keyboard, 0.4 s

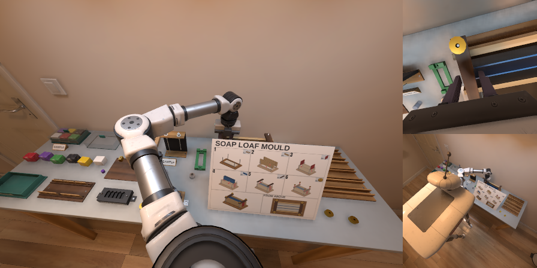R 116 508 489, -1 100 0, 100 1 -9, 40. Base. Camera 1487, 0 68 73, 100 0 0

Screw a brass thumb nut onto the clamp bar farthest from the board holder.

> r41 w2 q13
